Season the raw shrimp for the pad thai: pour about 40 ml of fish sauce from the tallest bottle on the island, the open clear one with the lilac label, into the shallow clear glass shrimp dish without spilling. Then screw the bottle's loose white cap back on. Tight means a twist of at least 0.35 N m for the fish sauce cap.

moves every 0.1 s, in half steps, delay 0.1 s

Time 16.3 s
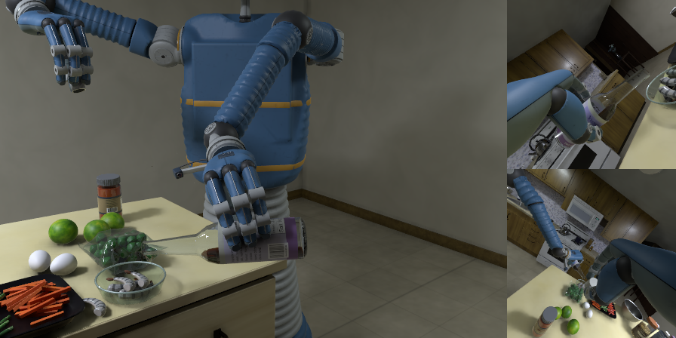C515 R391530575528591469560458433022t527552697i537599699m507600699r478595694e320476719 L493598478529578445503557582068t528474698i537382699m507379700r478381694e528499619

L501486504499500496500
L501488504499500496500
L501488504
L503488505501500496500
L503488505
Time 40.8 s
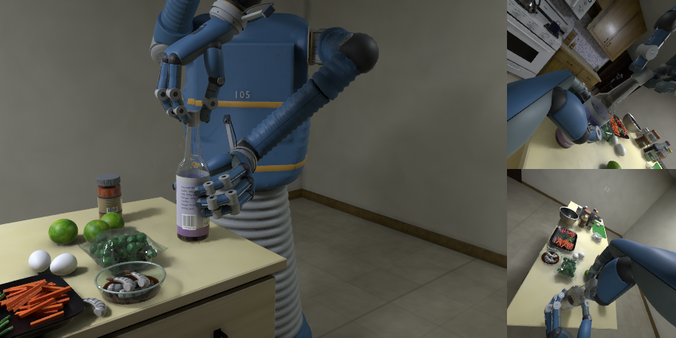C515 R466547546500600500408500462021t526551698i536598699m507599698r478595694e462444661 L465593546423519439438500578068t528475698i537383699m507380700r478381693e572514611

Rt500499500i500501500m500501500r500501500
Rt500498500i499502500m500502500r500503500
Rt500497500i499504500m500504500r500504500
Rt500494500i500506500m500506500r500508500
Rt500493499i500508500m500507500r500511500 Lt503466494
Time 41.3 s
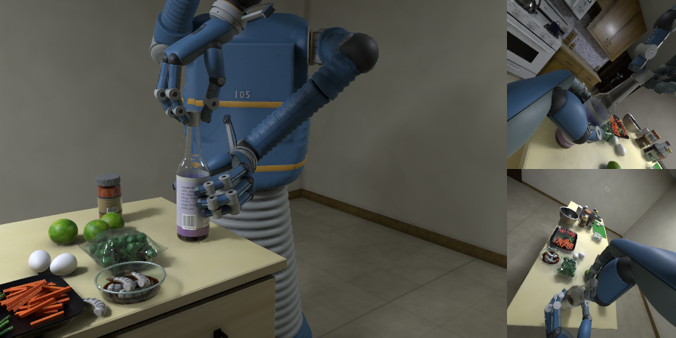C515 R466547546500600500408500462028t526548698i536601699m507601699r478597694e462444661 L465593546423519439438500578068t528475698i537382700m507380700r478381693e572514611

Rt500495500i501507501m500504501
Ri500503501
hold
R497496505500496500500t501501500i500499500e487514481
R494496507500476500500e457490489
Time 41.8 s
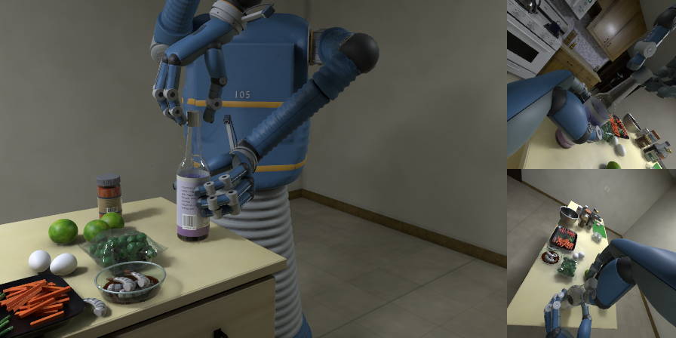C515 R466547546500600500408500462041t526541698i537609700m507608700r478608694e462444661 L465593546423519439438500578068t529475698i537382700m507380700r478382693e572514611

R494494511500454500500e419466498
R493494513500430500500e393450507 Lt501467494i500518497
R498494512500414498500e383450513
R498494508500402498500e371456513
R501496506501392496500e360468508
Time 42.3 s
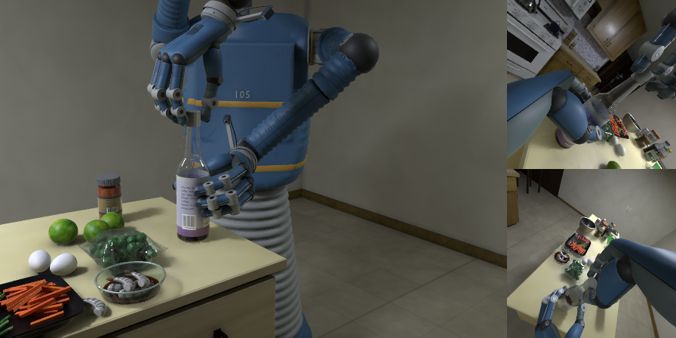C515 R465547547498600500432499427040t526542698i537608700m507608700r478608694e442432666 L464593546423519439438500578068t528475698i537382700m507380700r478381693e572514611

R499496506501390496500
R497496505501396496500
R497496505501402496500
R497496505501412496500e307574455
R495496503501418496500
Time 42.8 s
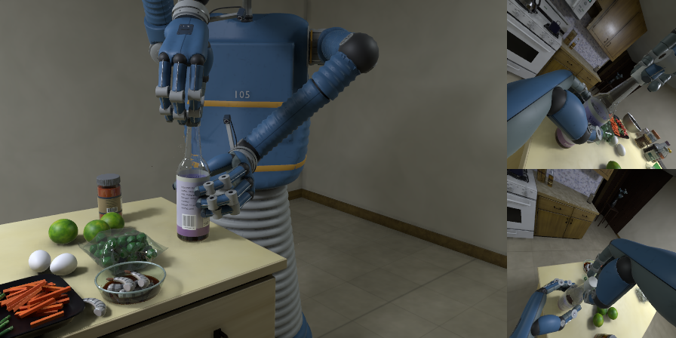C515 R465547548498600501497501400040t526542698i537608700m507608700r478608694e416430666 L465593546423519439438500578068t528475698i537382700m507380700r478381693e572514611

R494496501499424496500 Lt502468494m500510497
R494496501501424494500
R494498501501426494500 Lr500503500
R494498501501426494500 Lt502467494i499517497
R494498501501424494500e435652438
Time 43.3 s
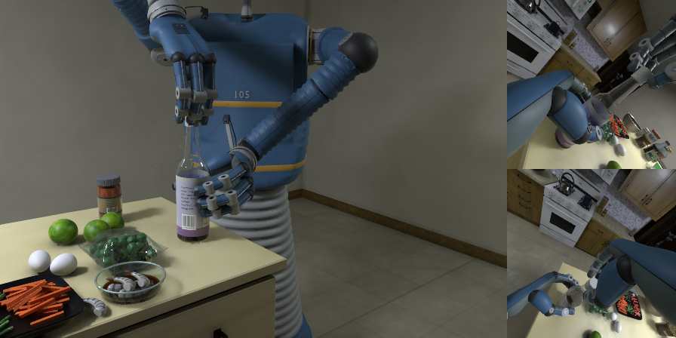C515 R465547548497600500558501419040t526542698i537608700m507608700r478608694e379455656 L464593546423519439438500578068t528475698i537382700m507380700r478381694e572514611

R496498501501422496500
R498500502503420496500
R500500502503420496500
R502500502503426496500
R503500505503438496500t500504500i500494500m500495500r500495500e570580437
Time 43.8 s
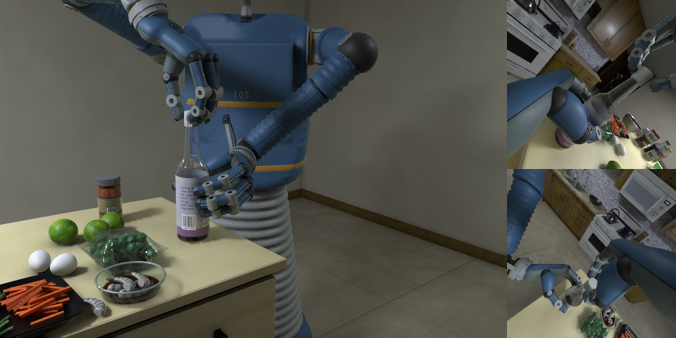C515 R464546547499600499594501465040t527542698i537608700m507608700r478608694e377478645 L464593546423519439438500578068t528475698i537382700m506380700r478381694e572514611

R503502505502460498500
Rt500504500i500494500m500495500r500495500
Rt500504500i500494500m500495500r500495500
Ri500494500m500495500r500495500
Rt500503500i500500499m500495500r500495500
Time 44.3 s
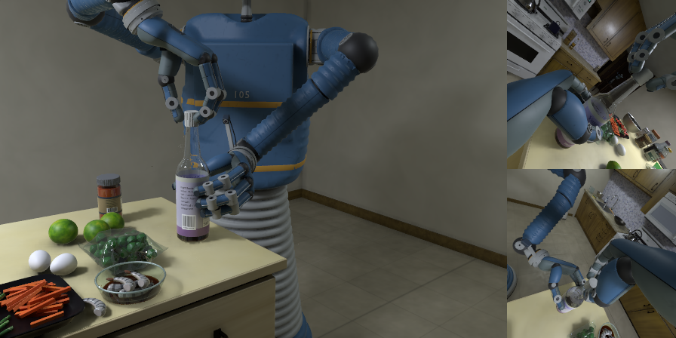C515 R464547547500600500599499487027t527547698i537600700m507600700r478601694e381483641 L464593546423519439438500578068t528475698i537382700m506380700r478381694e572514611

Rt500499500i500501499m500495500r500495500
Rm500499500r500495500
Rt500508498i500492499m500498499r500495500
R501496504t501520495i500486497m500496498
R501496504500506500500t501520495m500495498
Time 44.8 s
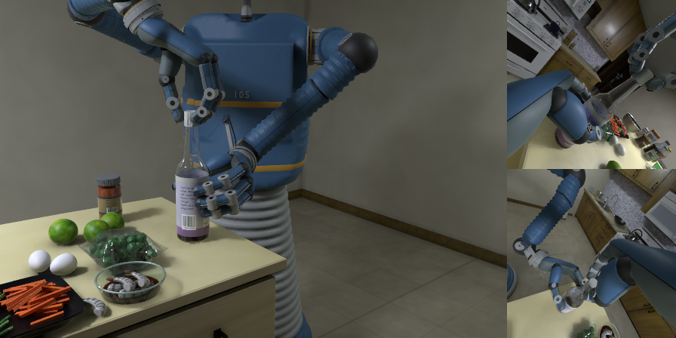C515 R464547547500600500599500487024t527548698i537599700m507597700r478593694e382483641 L464593546423519439438500578068t528475698i537382700m506380700r478381694e572514611

R501496504500520500500t502521494i499487496m500494497
R501496504500540502500t502521494i499487496
R501496504500560502500t503524492i499485495m501492496
R501496504498574500500t504528491i499483494e465440540
R501496506498580500500t504529490i499482494m501491496
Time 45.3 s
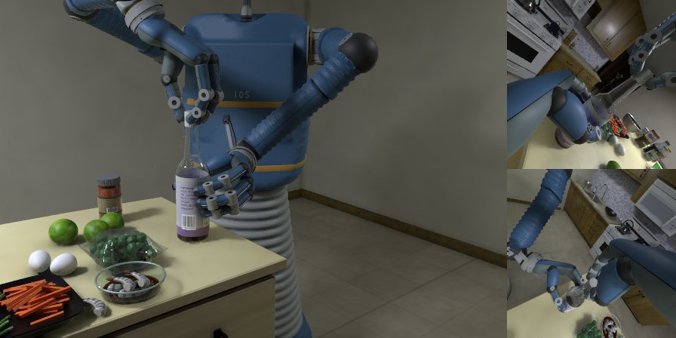C515 R464547547499600501595501468022t526550697i537598700m507597699r478592694e377478645 L464593546423519439438500578068t528475698i537382700m506380700r478381694e572514611

R501496506496580499500
R503496505498576500500e527406538
R503496505498574500500
R505496505498574502500
R503496505498576502500
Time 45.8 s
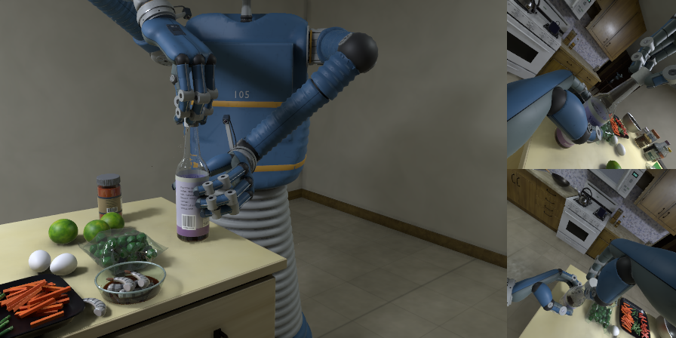C515 R465547547500600501561501421021t526551697i537598700m507597699r478592694e377457656 L464593546423519439438500579068t528475698i537382700m506380700r478381694e572514611

R503496505499578504500e643396529
R501496504499578504500
R502496502499584504500
R502496502499590506500
R502496502499594506500e689478505
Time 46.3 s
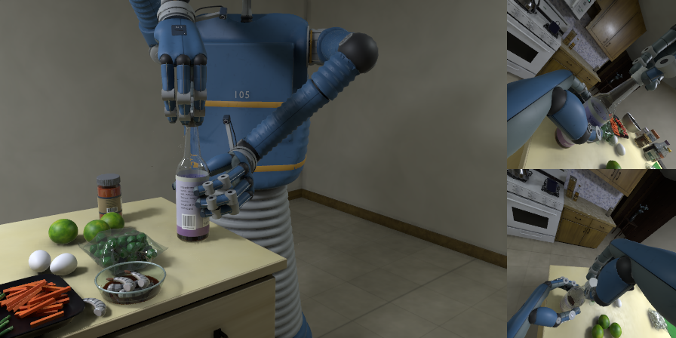C515 R465547548502600501508501400021t526551697i537598700m507597699r478592694e405433665 L464593546423519439438500579068t528475698i537382700m506380700r478381694e572514611

R504496503499594506500
R502496502501588506500
R502496502501580504500
R499496504501570504500e591550463
R501496504501558504500t509528491i499482494e559552459
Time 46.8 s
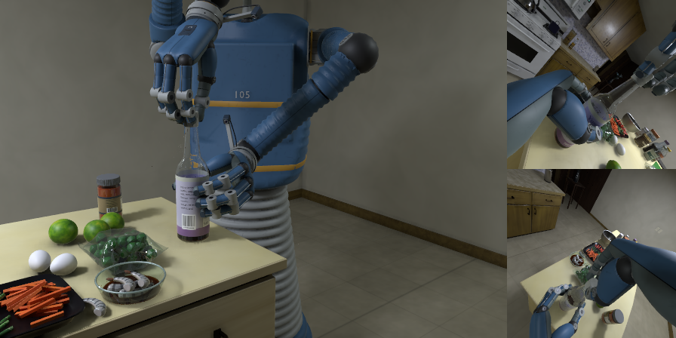C515 R465547547501600500440500420021t522551697i537597699m507599699r478592694e443432667 L464593546423519439438501579068t527475698i537383700m506380700r478381694e572514611

R501496506502548502500e530552453
R499496506502538502500e506552450 L500498500
R497496505502526500500t513528491m501488496
Rt515529491
hold
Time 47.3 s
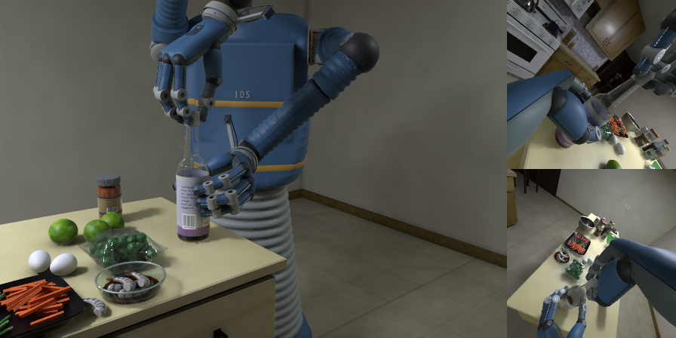C515 R466547547499600499420499441021t519551697i538596699m507600700r478592694e446437662 L464593546422519440439501579068t527475698i537383700m507380700r478381694e572514611

R499496506 L500498500t505467494m501510498r500504499
Rt517529491m500487495
hold
hold
R497496504500518500500t518529491e497536467
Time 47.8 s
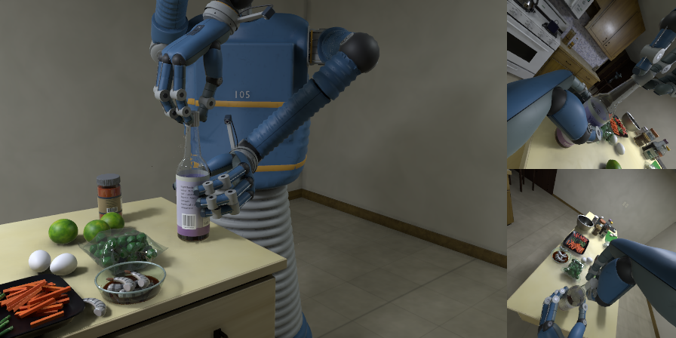C515 R466547547499600500419499441021t520551697i538596699m507599700r478592694e446437662 L464593546422519440439501579068t527475698i537383700m507380700r478381694e572514611

R497496504500528500500e497550454
R497496504500528498500
Rt519529491
R497496505502508498500
Rt520529490 Lt505466494i499518496
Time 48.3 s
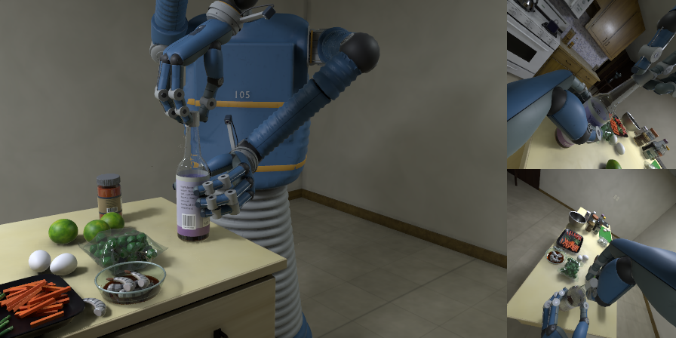C515 R466547547499600499413499451021t520551697i538596699m507599700r478592694e446441658 L464593546422519440439500579068t527475698i537383700m507380700r478381694e572514611

hold
Rt507526491
Rt497520494m501488495
R499496504500504500500
R499496504500516500500t496519494m501487495
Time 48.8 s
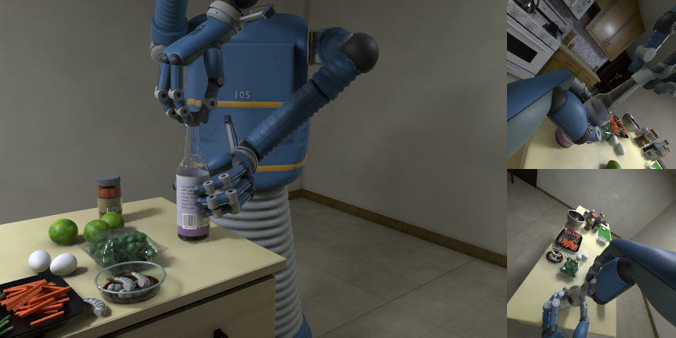C515 R466547547499600500412499452013t538557696i538593699m506598700r478592694e446442658 L465593546423519439438501579068t527476698i537383699m507380700r478381694e572514611

R499496504500524500500e509546465
R499496506500522500500t495520493
hold
hold
Rt496520493m502486494 Lt506464494
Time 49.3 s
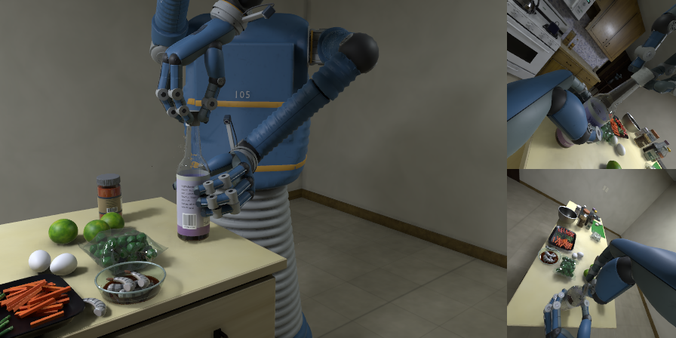C515 R466547547499600500407499463013t535557696i537592698m506599700r478592694e448445655 L465593546423519439438501579068t527476698i537384699m507380700r478381694e572514611

hold
Rt495520493m502485494
hold
hold
Rt494520492i499488495m502485493
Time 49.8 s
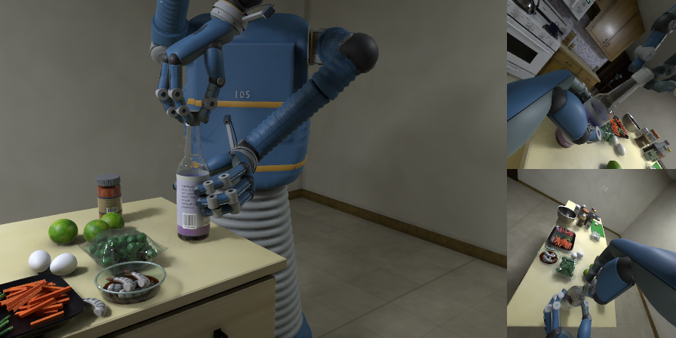C515 R466547547499600500407499464014t534556696i537592698m506599700r478592694e447445655 L465593546423519439438501579068t528476698i537384699m507381700r478381693e571514611

hold
Rt493521493i499489496
hold
Rt492521493
hold
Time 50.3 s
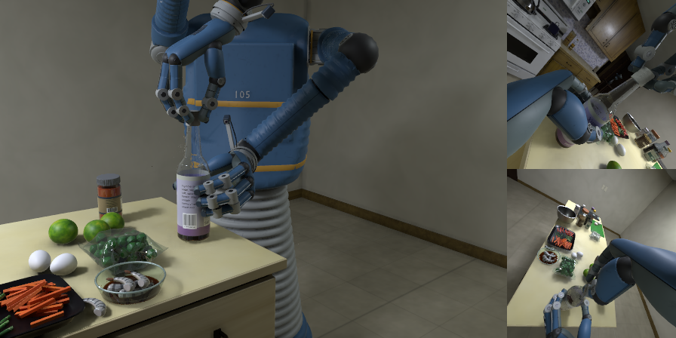C515 R466547547499600500407499464014t533555697i537591698m507599700r478592694e448445655 L465593546423519439438501578068t528476698i537384699m507381700r478381693e571514611

hold
Lt506465494i500515497
Rt491521492i499490496m501484493
hold
hold
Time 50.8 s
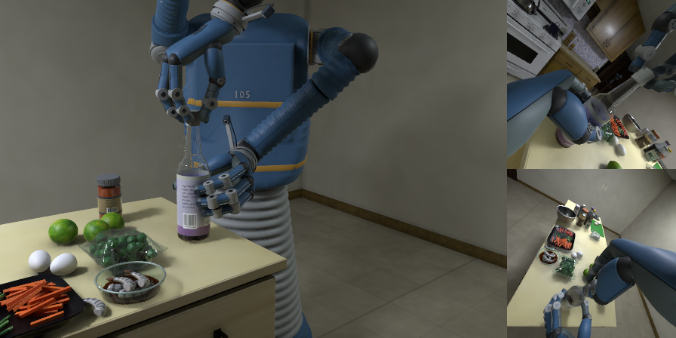C515 R466547547499600500407499464014t532555696i537591698m506600700r478592694e448445655 L465593546423519439438501578068t528476698i537384699m508381700r478381693e571514611

hold
Rt490521492
hold
hold
hold
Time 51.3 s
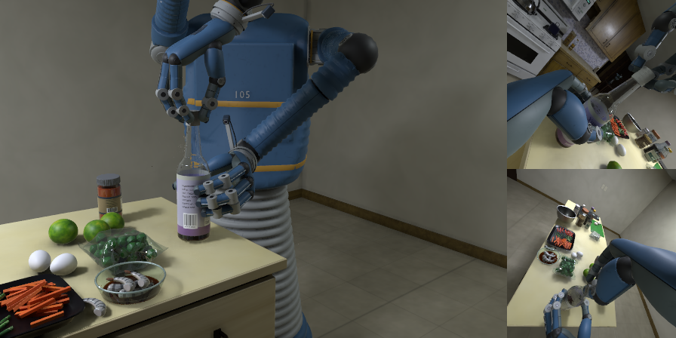C515 R466547547499600500407499464014t531555696i537591698m506600700r478592694e448445655 L465593546423519439438501578067t528476698i537384699m508381700r478381693e571514611

hold
Rt489521493m502483493
hold
hold
hold
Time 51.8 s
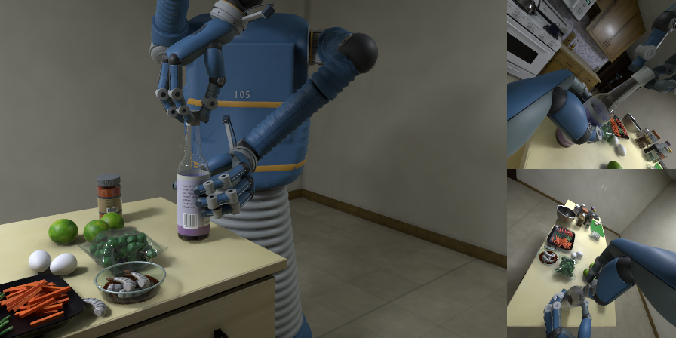C515 R466547547499600500407499464015t531554697i537590698m506600700r478592694e448445655 L465593546423519439438501578067t529476698i537385699m508381700r478381693e571514611

hold
Rt488522492i500492497m502483492
hold
hold
hold
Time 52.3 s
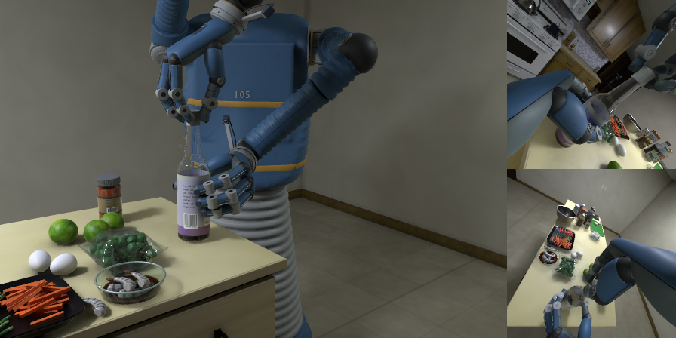C515 R466547547499600500406499465015t530554697i537590697m506600700r478592694e448445655 L465593546424519438438501578067t529476698i537385699m508381700r478381693e571514611

hold
Rt487521492m502482492
hold
hold
hold
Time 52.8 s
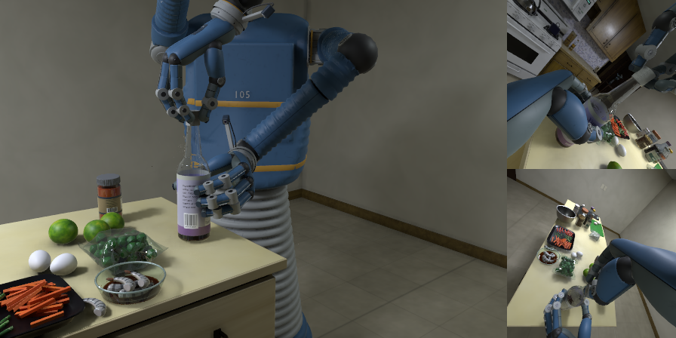C515 R466547547499600500406499465015t530554697i537590697m507600700r478592694e448446655 L465593546424519438437501578067t529476698i537385699m508381700r478381693e571514611

R495498503
hold
hold
hold
hold
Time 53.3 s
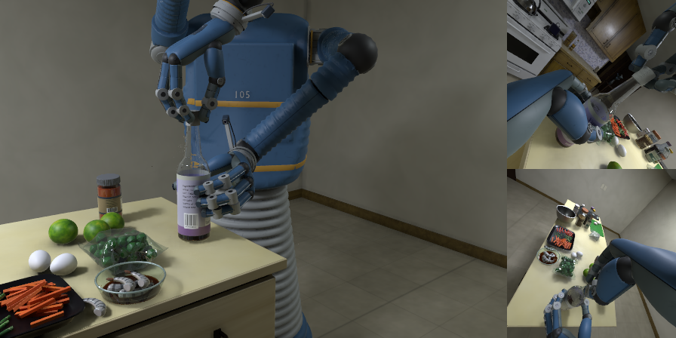C515 R466547547499600500406499465015t530554697i537590697m507600700r478592694e448446655 L465593546424519438437501578067t529476698i537385699m508381699r478381693e571514611

Ri499494498 Lt505466494m499508498r500503500
hold
hold
hold
hold
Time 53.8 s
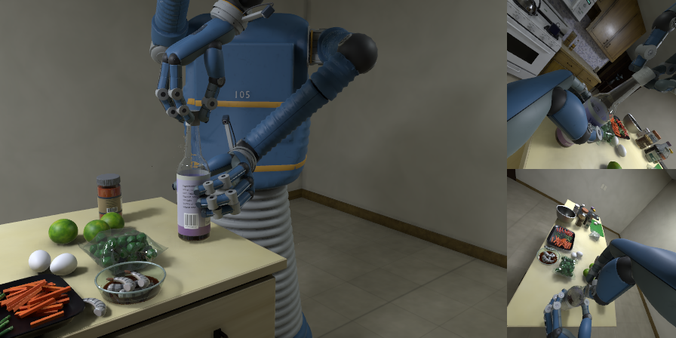C515 R466547547499600500406499465015t530554697i537590698m507600700r478592694e448446655 L465593546424519438437501578067t529476698i537385699m507382699r478381694e571514611

Rt494518494i500494498m502485494
Rt494509497i500497499m501492497
Rt500499500i500501500m499500500
Rt499498500i500502500m500502500r500502500
R497498505t499497500i500503500m500503500r500504500
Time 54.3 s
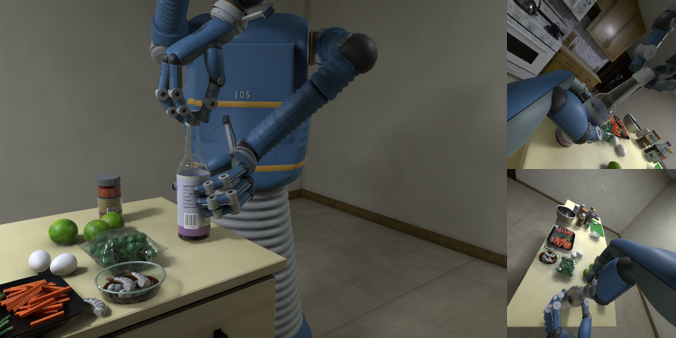C515 R466547547499600500406499465017t531553697i537591698m506601700r478592694e448446655 L464593546424519438437501578067t529476698i537385699m507381699r478381694e571514611

Rt498497500i500504500m501504500r500505500
Rt497490500i500514501m500509499r500512500
Rt496484500i500520501m500510499r500513500
Rt495483500i500520501r500513500 Lt503467494
Rt497491501i500509501m500503500r500509500
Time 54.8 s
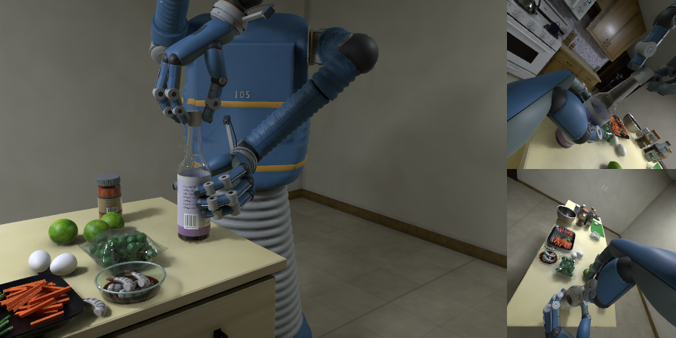C515 R466547547499600500407499464045t528539697i537608699m507612699r478607694e447445655 L465593546423519439438500578066t531475698i537383699m506381700r478381694e572514611

Rt499500501i500501501
R497496505500480498500 Lt500469494m501508498r500504500
R496496507500454498500t501504500
R496496509500432500500e430458523
R498496512500422500500t500501500e414458521
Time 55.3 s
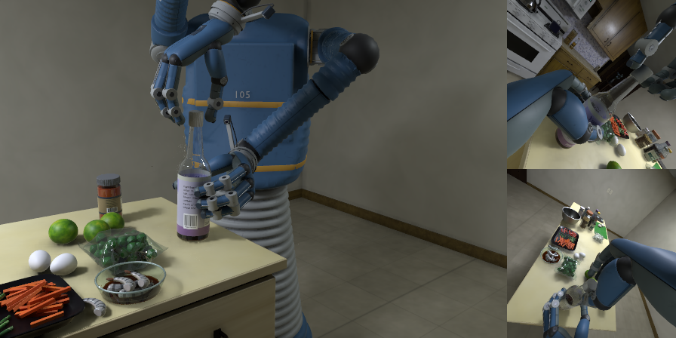C515 R466547547499600500411500454051t526536698i537613700m507613699r478613694e445442657 L465593546423519439438499578066t531475698i537383699m507381700r477382694e572514611

R500496510500418498500e405468517
R499496506500418498500e398478512
R501496506498438498500 Lt499469494r501505499
R499494504498466498500
R501494504498488498500
